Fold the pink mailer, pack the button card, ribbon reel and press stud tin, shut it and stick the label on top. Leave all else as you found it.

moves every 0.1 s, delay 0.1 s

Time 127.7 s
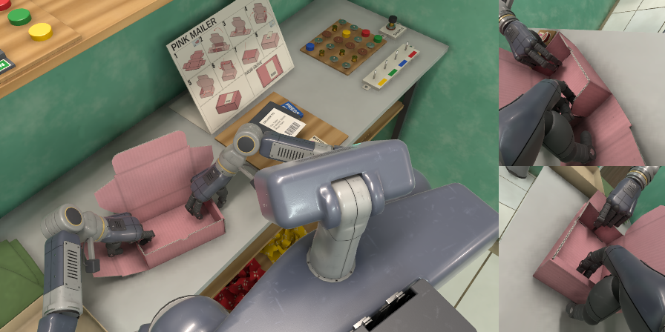C551 R467770434492600501414493450046t515514624i524575626m506575625r490540554l478540557e567732440 L421771405495599511410500457026t516482607i516425608m507457575r490460566l478461560e408727317

R503522503m500501500r500503521l501500501
R502517502l501500501 Lm499500500
R500510502r499504519
R499501501496500495500r499504518
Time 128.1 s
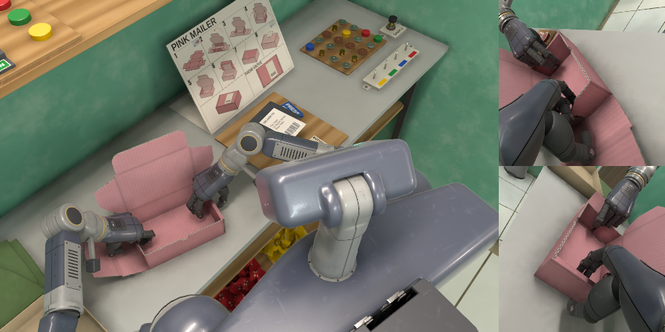C551 R468769434491600501413492451044t515517624i524576625m506576625r491540562l478540558e568732439 L421771405494599511410500457025t516482607i516425608m506457574r490460566l478461560e408727318

R497488500497500494500r499504517l500499501 Lm500500501
R495471498499500493500e486475515 Lr500500502
R495458497501500494500r500499497e485467518 Lm500499501
R496455497r500497488
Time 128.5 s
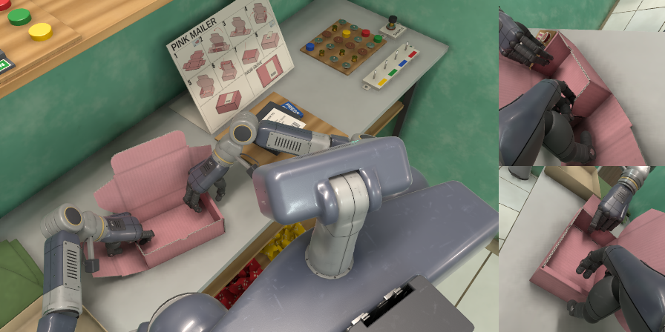C551 R467759434498600500413499451045t515517624i524576625m506576625r490544580l478539559e565726443 L421771405495599511409500458026t516482607i516425608m506457574r490460566l478461560e408727317

R496465495500503498500r500497487 Lm500499502
R497481493500509498500 Lm500500502
R499494492500514497500
R499498492500516497500
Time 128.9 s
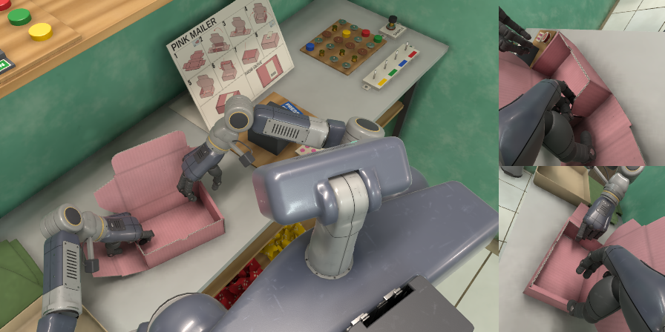C551 R466747432502600501409502459045t515517624i524576625m506576625r490541567l478539559e561717447 L421771405495599511409500458026t516482607i516425608m506456574r490460566l478461560e408727317

R499497492501516497500
R499497491501515497500e498488504 Lr501499501
R499497491501515496500e495488504
R499497492501516496500e492491503
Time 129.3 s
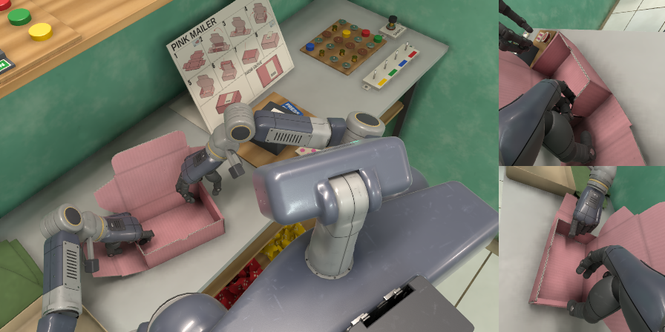C551 R466745428507600501402507482045t515517624i524576625m506576625r490541567l478539559e561714448 L421771405495599511409500457026t516482607i516425608m506456574r490460566l478461560e408727317

R499498493501513497500
hold
R499500499500502500500 Lr500500502
hold
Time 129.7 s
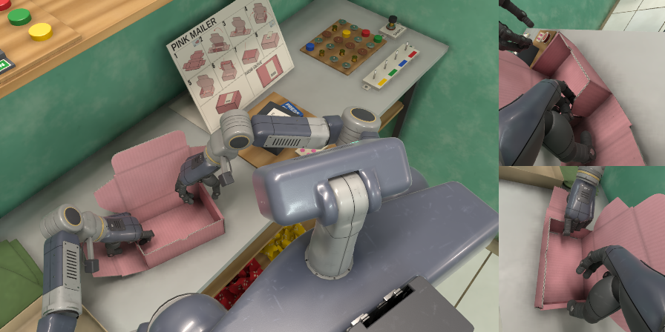C551 R466744426511599501401511497045t515517624i524576625m506576625r490541567l478539559e558711449 L421771405495599511409500458026t516482607i516425608m506456574r491460566l478461560e408727317

R500501500
Lm500501502
Lr499499501
R500501500
hold
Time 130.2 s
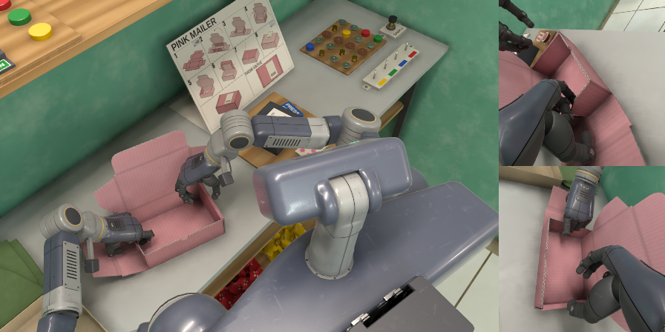C551 R466744426510599501401510498045t515517624i524576625m506576625r490541567l478539559e558711449 L421771405495599511409500457026t516482607i516425608m506457574r490460566l478461560e408727317

hold
R499504497499507497500t500497500i500504500m500504500 L499497499m500500502r500500501
R498507494498514495500t500489500i500512500m500512500 L500483500
R498507492498516494500 L497467499499500498500m500499500e492483503
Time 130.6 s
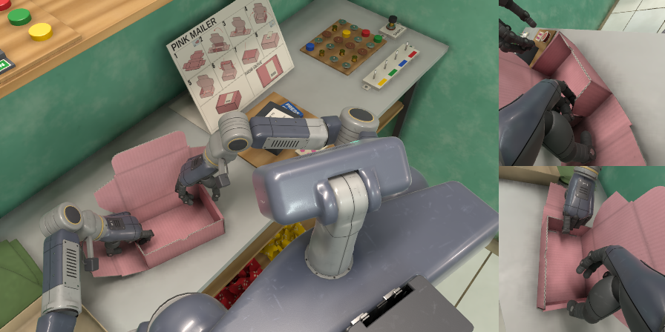C551 R465746425513599498401513505048t515515624i524578625m506579625r490541567l478539559e557711449 L420770405494599509410499457025t516482607i516425608m506457576r490459567l478461560e408727317

R500506491498517494500 L492459494501500495500m500499499r500500499e492482500
R500506492498517494500 L484467490503499490500e496490496
R499507493498517494500 L478479489504499486500m500500499
R499508493497516494500 L474487490504499485500
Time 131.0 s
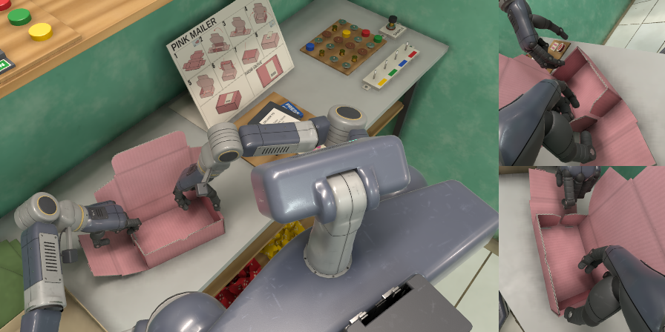C551 R465749422521597490407523529067t515506624i524588625m506588625r490541567l478539559e551709449 L415755403505599512410510457026t516482607i516425608m506456575r490459566l478461560e405721316

R499509493497516494500 L474491490504498484500
R499509493498517494500e485498498 L475492489504498484500
R500510493498517494500 L476492488504499485500
R500511493498516494500 L476492489505499485500
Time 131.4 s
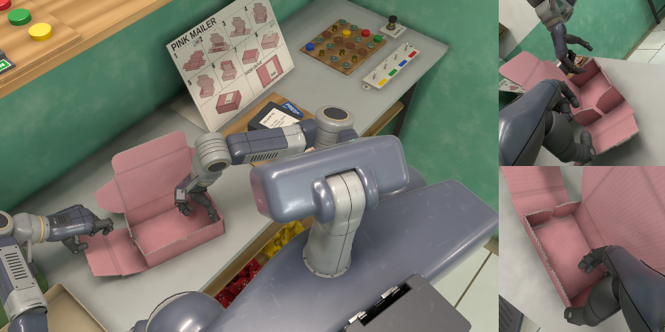C551 R464753419526594480420533551067t515506624i524588625m506588625r490541567l478539559e544709448 L404750398529594519417535456026t516482607i516425608m506457575r490460566l478461560e406722316

R500516494498516495500 L478493490504499486500
R499528497498513496500 L488496494502499492500
R499537500498508497500e496516494 L498498498
R499533503e499512496 L502499500500500500500
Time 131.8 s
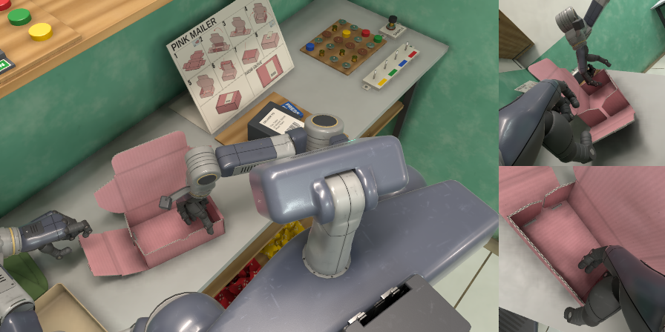C551 R463763416528591471436540565067t515506624i524588625m506588625r490541567l478539559e539713446 L397748395544586525425550457026t516482607i516425608m506457575r490460566l478461560e405721320

R499524503500501500500
R502518501
R507517498 L501500499
R508517497i500505501
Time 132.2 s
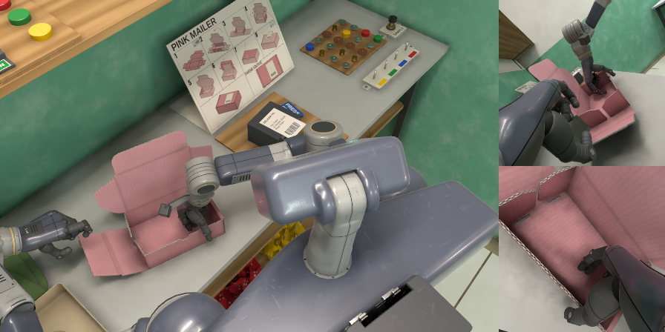C551 R462771418526592471437539567063t515505624i523583625m506585625r490541567l478539559e539717444 L397747395544586525425550458026t516482607i516425608m506457575r490460566l478461560e405721320

R508516496i501507501m500505501
R508516496i501508501m500506501
Ri501510501m500507501
Rt499501501i501511501m500508502
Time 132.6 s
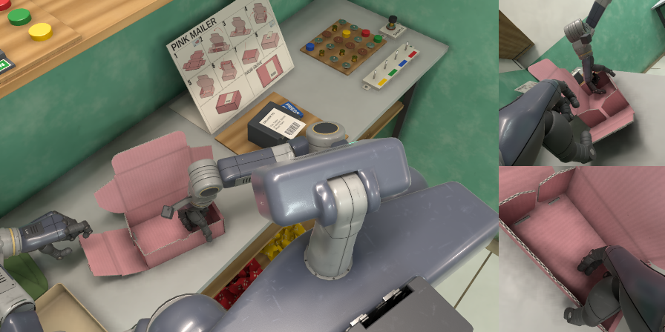C551 R462771418524593473436536568063t515505624i523582624m506584624r490541567l478539559e540718444 L397748395544587525425550457026t516482607i516425608m506457575r490460566l478461560e405721320

Ri501512501m500509502
Ri501513501m500510502 L501499501
Ri501514501m500511502
Ri501515500
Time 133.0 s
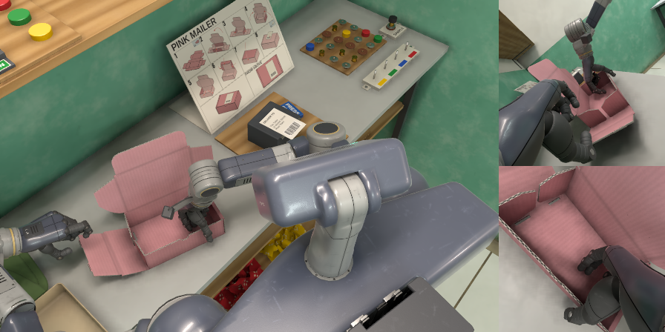C551 R462771418524593473436536568064t515505625i523583625m506585625r490541567l478539559e540718444 L397748395544587525425550457026t516482607i516425608m506457575r490460566l478461560e405721320

Ri502516500m501512501
Ri502516499
Ri502517499m501512501
Ri502518499m501512501 Lt500500501i500499502
Rt500500499i502519498m500513500 L500499501t501504508i500493510m499499511
Lt503514515i503481516m499489531
Ri502520497 Lt498524515i503474513m499461547
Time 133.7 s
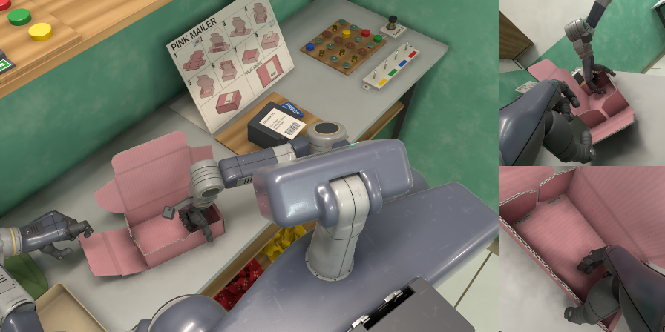C551 R463770417523593473435536568064t515506625i523584626m506587625r490541567l478539559e540718445 L398747395543587525425550457028t516483609i516423611m506457577r490460566l478461560e405721321

Ri502520497m500512501 Lt498525508i505481506m501441537
Ri502521497 Lt500516502i505492502m501456519
Lt500508499i504498500m501475502
Ri502521497m501512501 Li503498500m501489500
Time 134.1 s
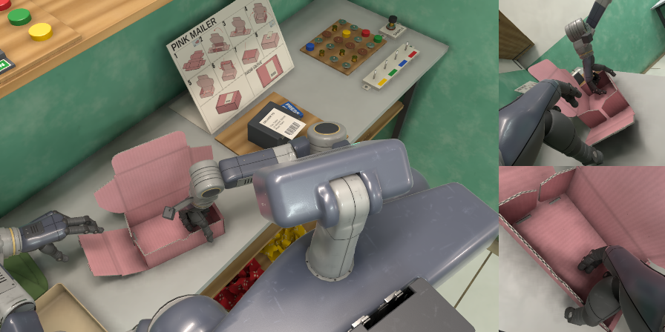C551 R463771417524593473435536568065t515506624i523585625m506588625r490541567l478539559e540718444 L398747395543587525425550457094t516509624i521397625m506405626r490460566l478461560e405721321

Ri503522497
L499501501t499493501i500504501m500505500
Ri503523497m501512502 L495505498500497500500t499484501i500514501m500511500e498498495
L489508494500494500500t499484501m500511500e500501490
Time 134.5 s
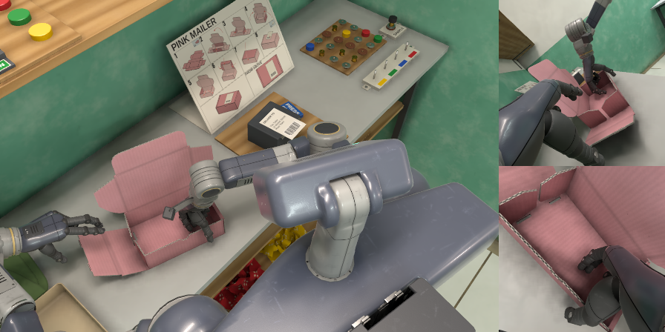C551 R463771417524593473435536568066t515506624i524586625m506588625r490541567l478539559e540718445 L397747394543587525425550457096t516511623i524396625m507396626r490460566l478461560e405721321

Rm500512502 L486510490500493500500t500487500i500510499m500512500e501504489
Ri502523496 L487511491500493500500t500487500i500510500m500512500
Ri503524496 L488513492500493500500t500488500i500512500m500512500
L488514493499494500500t500494500i500512500m500511500
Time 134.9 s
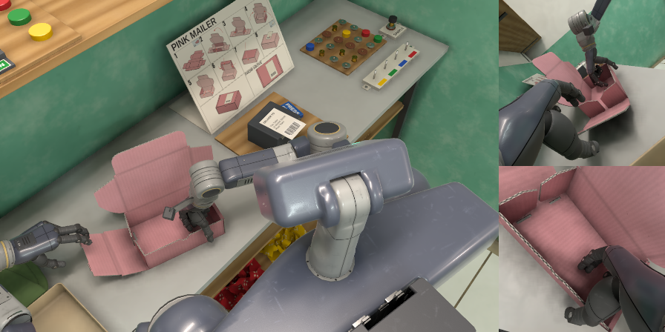C551 R463770417524593474435536568066t515506624i523586626m506589625r490541567l478539559e540717444 L392751391541586529429550450065t515492624i524412625m506412625r490460566l478461560e406722316

L491517495499496500500t500497500i500505500m500505500
Ri503525495m500511502 L495520498500497500500t500502500i500501500m500501500
L497521500t500494499i500503499m500502499r500500499l501500499
L499521501t500499500i500502500m500502500r501500500l501500500
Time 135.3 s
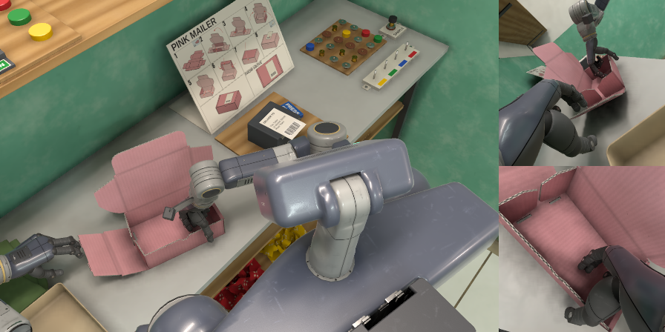C551 R463770417524593474435536568066t515506624i523586626m506589625r490541567l478539559e540717444 L388759388539586532433550445049t515485624i524422625m506421626r490460566l478461560e407725314

L505517505501500498500t500495500i500503500m500503500
Ri503526495m500510502 L511511508503500496500t501489499i500506500m500507499r500500497l500500498
R505518500496500495500 L516500511503501496500t500500501i500499500m500501500r499500500l500501500
L521490514503503496500t500503500m500497501r500500501l500500501e503506496
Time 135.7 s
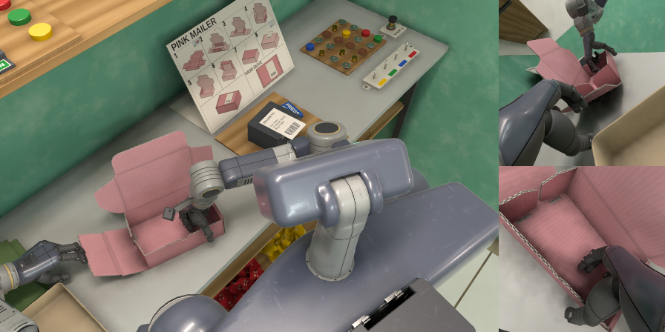C551 R463770417524593474435536568066t515506624i523586625m506589625r490541567l478539559e540717444 L390765389541584535435554446038t515480624i523426625m506427625r490460566l479461559e409728316

Ri504527494 L528481518501505498500m500493502l500500501e501504498
L533477522500508499500i500496500e501501503
Ri504527494 L534483524500509499500i500499500m501496501
Rm500510503 L531493522500508499500
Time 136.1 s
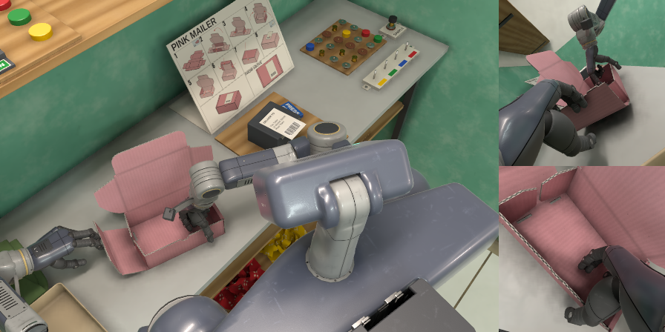C551 R463770417524594474435535568067t515506624i524588625m506589625r490541567l478539559e540717445 L402757396547581534434558453045t515482624i524423625m506423626r490460566l479461560e410730316

R505518499 L529499520500506499500i500501500
Ri503522496 L527501519501505498500m500500499
Ri503519497 L525504516m500501499e504506506
Ri503516498m500511501 L521506514
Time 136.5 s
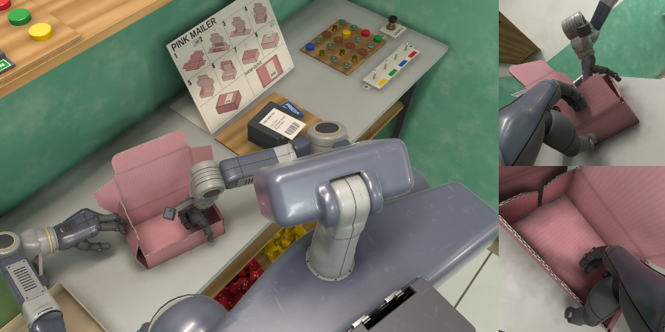C551 R463770417523594474435534568070t515506624i524595624m507588626r490541567l478539559e541717445 L415755404552580530430560460045t515483624i523423625m507422626r490460566l479461560e411732321

Ri503512498m500511500 L517507511498500502500m500501500
Ri502507498 L516508511497500505500m500501500
Ri502506498m500508499 L514509510496500507500
Ri502503499m500508499 L511509508496500507500
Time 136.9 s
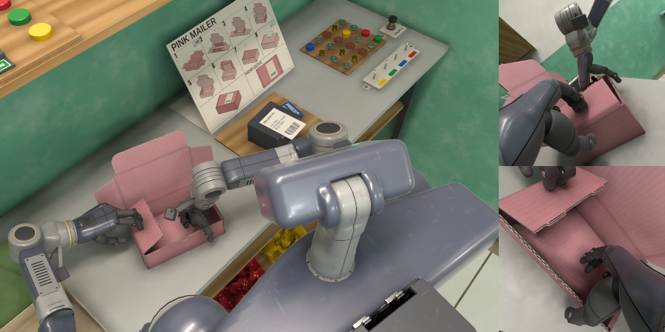C551 R463770417522594475435533568074t515506624i525600625m506590627r490541567l478539559e541717445 L423757409549582528428557460043t515483624i523425625m507424625r490460566l479461560e413734322

Ri501501500m500508499 L508509506496500507500m499499501
Ri501499500m500507499 L506511505496500507500
Ri501497501 L504517504496500506500m499499501
Ri500496502m500505500 L504523504496500506500m500499501e500500501
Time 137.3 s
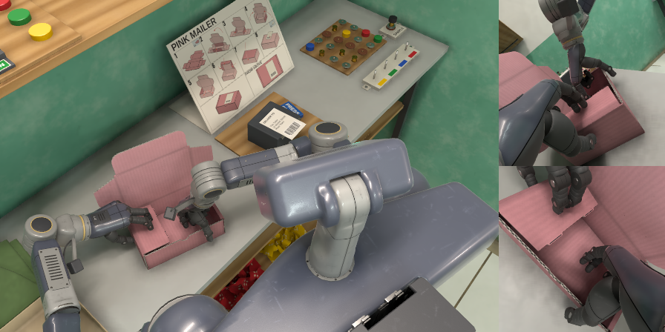C551 R462770418521594475435533568073t515506624i525598624m506591626r490541567l478539559e541718445 L427761411540589523423546457044t515483624i524424625m506424625r490460566l479461560e413734322

Ri500495502 L504522504495500509500m500499501e498497501
Ri500494502m501504500 L505518504493500513500e497494502
Rt500502501i499496502 L505515504492500514500t500494500i500502500m500503499r500500501e496493503
Rt501507501i499493502m500498500r500500498 L505514503492500513500t500491500i500503500m500504499r499500501l500500498e495492505
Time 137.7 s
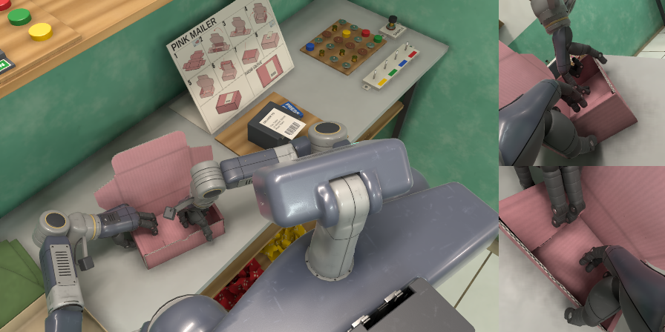C551 R462770418521595475435533568073t515505624i525596624m506592625r490541567l478539559e541717445 L427768412527595517417532454047t515485624i524423625m506422626r491459562l479461559e412732322

Rt501512500i499490501m500495500r500500497l501501497 L504513502494500508500t500492499r499500500l501500497
Rt501515499i499488501m500492500 Lr500499500
Rt501517499i499487501m500493499r500500497 Lt500494499r500499500l501499498
Rt500510500i499488502m500498500r500500497l501501498 Lt500495500i500499500m501500500l500499498
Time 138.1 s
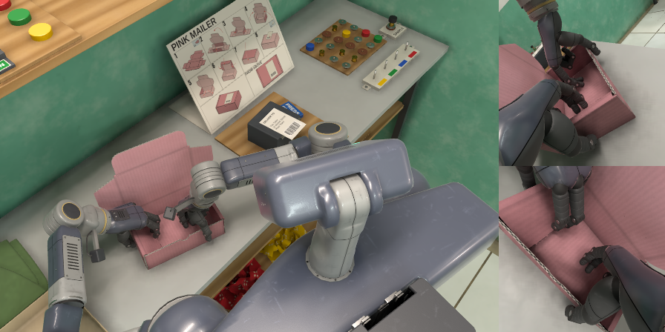C551 R462770418521595475435532568067t515510624i524597624m506588625r490541564l479540557e541718445 L428770412514599511414517451043t515484624i524426625m506426625r490458558l479461557e410729323

Rt500505500i499490502m500502500l500500498 Lt500496500m500499500r500501503
Rt500502501i499491502m500504501r500500497l500500498 Lt500497500r500502504
Rt500501500i499492502l500500498 L502507501m500499500r500502505l501500501
Rt500500501m500503500r500501498 L502505501497500501500t501490499i500503500m500502500r500502506
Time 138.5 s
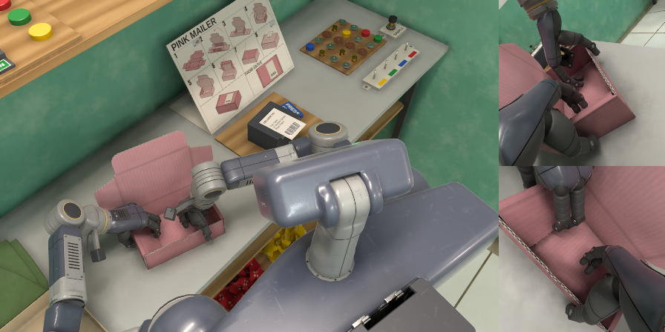C551 R462770418521595475435532568066t515510624i524597624m506587625r490540561l478540555e541718445 L428770412514599510414517452045t515485624i524424625m506425625r490458556l478460555e410729324

Ri500493502r500501500l501500501 L502500500494500506500t501482497i499506499m500506498r500501505
Rt500501500m500502500r500500502l501499502 L501496500492500511500t502481497i499507499r500500503l500500499
Rr500500503l501499503 L500495500491500513500t502480497i499507499m500507499
Rt500508500i499493502m500498500r500500501l500500501 L501496500491500515500t502481496i500507499m500507499r500499499l500500498
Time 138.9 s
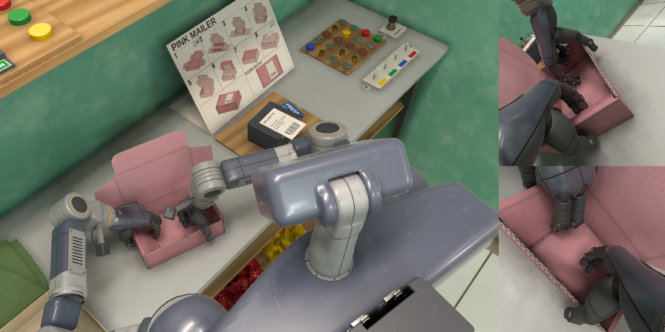C551 R462770418521595475434532568072t515506624i524595624m506590625r490541560l479540554e541718445 L427770412504600503413505451038t515481624i523428625m506428624r490459561l479460556e408726325

Rt500510500i499492502r500501498l500501499 L501498500491500516500t501481496i500508499m500507499e493478515
Rt500508501l500500498 L501499501491500515500t502482495i500509498m500508498r500500499
Rt500505500i500493501m500501500r500501497l500501498 L501500501492500513500t502481495i499508498m500508498r500500499l500499499
Rt500503500i500494501r500500499l500500499 L501499501494500511500t502481495i499508498m500508498
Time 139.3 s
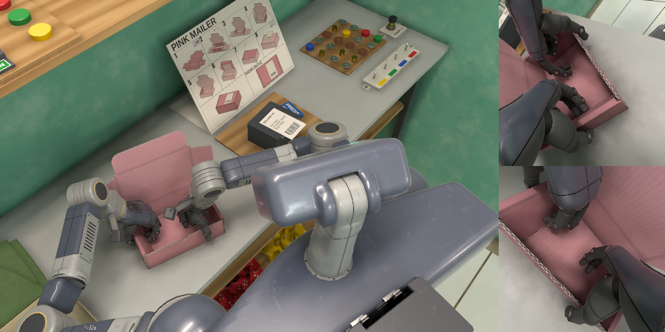C551 R462770418521595475434532568068t515508624i524596624m506588625r490541560l478540555e541718445 L426770411481598489415478452024t515473623i523434624m506434623r490458560l478460554e406717331

Rt500502500m500502500r500500501l500500501 L499499500496500507500t502479493m500509498r500500499
Rt500501500 L497500499498500504500t502477493i499508498l501500499
Ri499495502r500499502l501499502 L497500498t502477492i499509498m499511497r500499499
Rt500501500m500501500r500499502l501499502 L497499498
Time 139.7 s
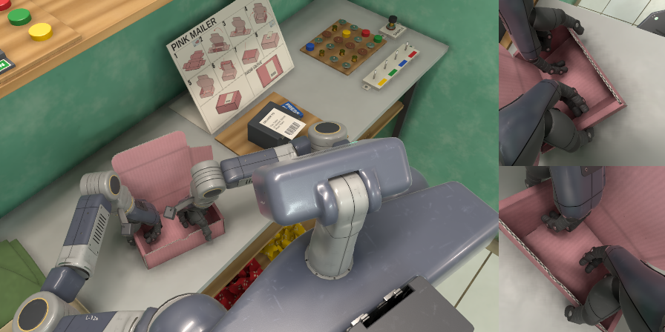C551 R462770418521595475435533568069t515508624i525595624m506589625r490542560l478540555e541718445 L426770411472595484418468453023t516472624i523435624m506433623r490458559l478459553e405715334

Rr500499503l501499502 L497499499t502478492i499510497m499511497r500499499
Rt500501500i499496501m500501500l500500502 L498498500t502477491i499512496m500513496l500499499
L500497500500500500500t502478492i499513497m500513496r500500499
Rr500500501l500500501 L501497501501500499500t502479491i499513496m500513495
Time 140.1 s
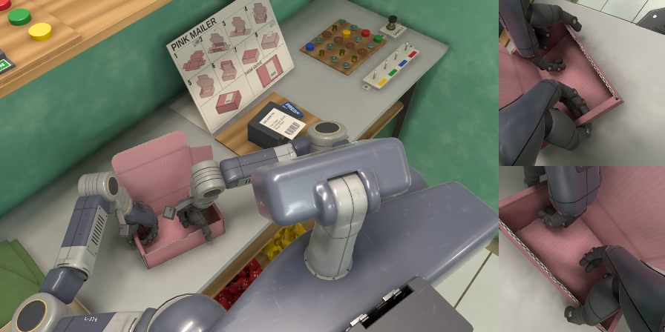C551 R462770418521595475435533568070t515507624i524595624m506590625r490540563l479539557e541718445 L424770410471594483418466454011t515464622i523439623m506438623r490457558l479459552e405714334

L502498501t502479491i499511497m499511496r499500499l500500499
Rr500500501 Lt503477490i498511496m499511496
Rl500500501 Lt503476490i498511496m499511496r500499499
Rt500501500 Lt503475489i498512496m500512495
Lt503474489
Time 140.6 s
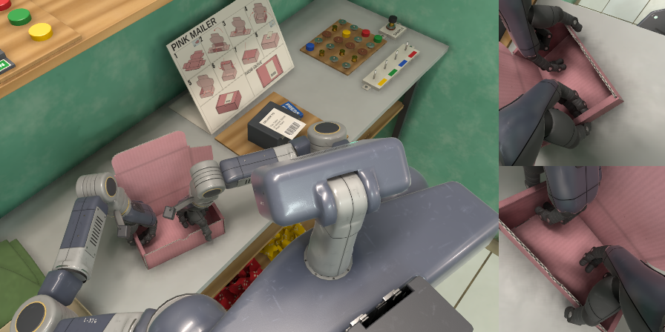C551 R462770418521594475435533568071t515506624i524595624m506590625r490540565l478539559e541718445 L424770410472595485418468453005t515463623i523443624m506442624r490457556l478458551e405715333

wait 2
L502502501499500501500
L502504501498500502500
L501506501498500503500
L501507500498500503500
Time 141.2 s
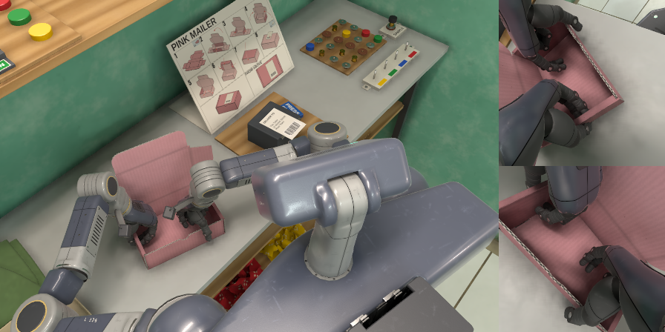C551 R462770418521594475435533568071t515506624i524595624m506590625r490540565l478539559e541718445 L424770410471594484418467453005t516463623i523443624m506443623r490457556l478458551e405714334

L500508500
hold
L500508500
hold
Lt502472487i499510496
hold
L500507500t501483494i499506498m499506498
L500505500t500497499i499501500m500501500
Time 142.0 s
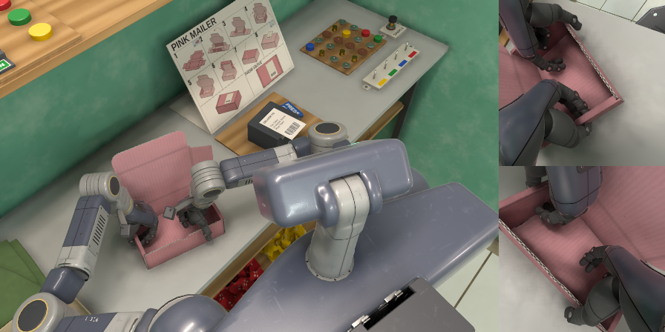C551 R462770418521594475435533568071t515506624i524595624m506590625r490540565l478539559e541718445 L424770410470594484418466453005t515464623i523444624m506443623r490457556l478458551e405714334

L500503500t500501500i499499500m500499500
Lt500502500i500497500m500497500
L501502500t500503500i500496500m500496500
Lt500503500i500496500m500495500
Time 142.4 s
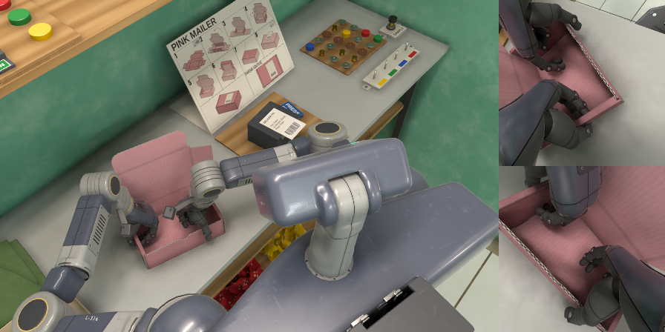C551 R462770418521594475435533568071t515506624i524595624m506590625r490540565l478539559e541718445 L424770410469594483419465454010t515467624i523442624m506442623r490457556l478458551e405714334

L502500501t500503500m500498500
L502498501500500499500i500499500m500499500e499496501
L500494501502500497500i500499500m500499500r500501502l500501501
L499490500504500493500t500501500
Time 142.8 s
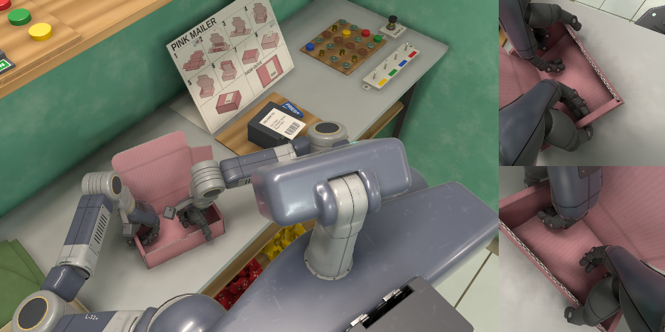C551 R462770418521594475435533568071t515506624i524595624m506590625r490540565l478539559e541718445 L425770410470594483418465454017t515470624i523439624m506438623r490457556l478458551e405714335

L498489499506500488500i500498501m500498501r500500503l500501501
L496492498508500486500i501497501m500498502r500500504l501501505
L495496498508500485500t500501501i501497501m500498502r500502506l500500504
L496499498508500485500m500498501l500501503
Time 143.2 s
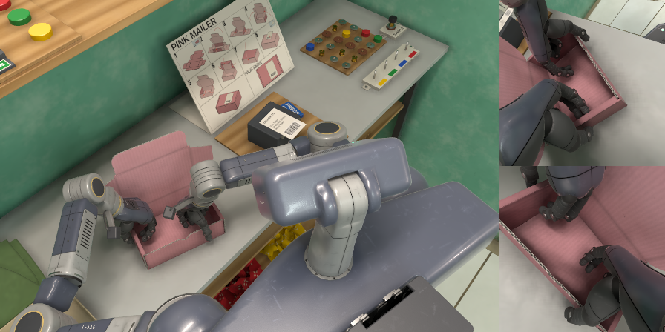C551 R462770418521594475435533568071t515506624i524595624m506590625r490540565l478539559e541718445 L424766410485598492414482452020t515471624i523437625m506436624r490457559l478460553e405717329

L498501499507500487500r500502503l500500502
L499503500505500491500i500499500r500500502
L499503500503500494500r500500502l501500502e502504496
L500501500
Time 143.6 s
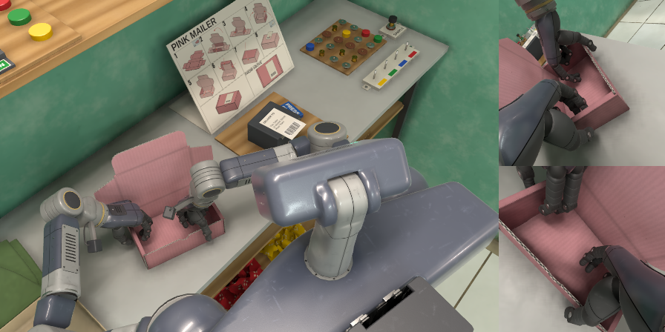C551 R462770418521594475435533568071t515506624i524595624m506590625r490540565l478539559e541718445 L424766409504600502413504451022t515472625i524435625m506434625r490460565l478460557e407724324

Ll500500502
hold
Ll500500501
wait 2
L501501501
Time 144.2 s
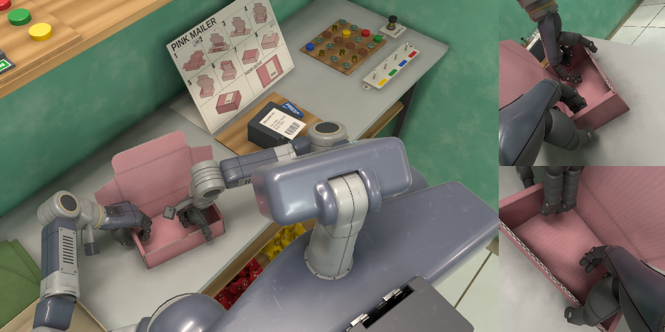C551 R462770418521594475435533568071t515506624i524595624m506590625r490540565l478539559e541717445 L424766409506600504413507451023t515472625i524434625m506434625r490460566l478460559e407724323

hold
hold
L500501500
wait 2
L501503501
L500507500
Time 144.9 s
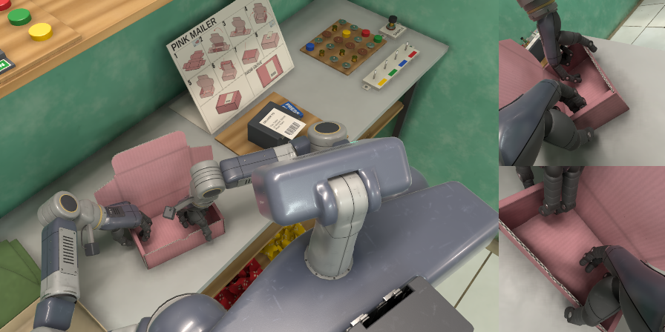C551 R462770418521594475435533568071t515506624i524595624m506590625r490540565l478539559e541717445 L423767409506600503413507451023t515472625i524434625m506434625r490460566l478460559e407724323

L499511500
L498515499
L497519498
L496522497r500501504
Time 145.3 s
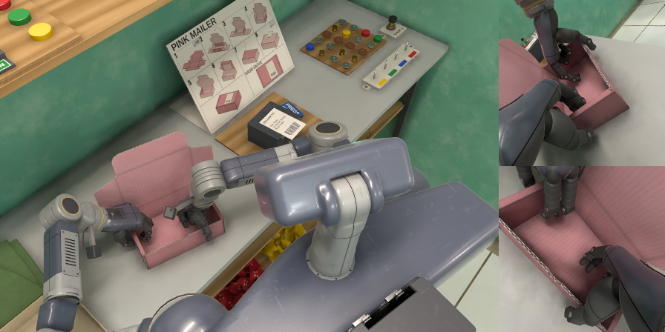C551 R462770418521594475434533568071t515507624i525596624m507591625r490540565l478539559e541717445 L424769410506600506413508451023t515472625i524434625m506434625r490459562l478460559e408725323

Rt500499501i499494502 L495523497
Rm500499500 L494524496r500503507
Ri498490502m500497500r500500501l500500501 Lr500503508
Ri498488502 Lr500503509
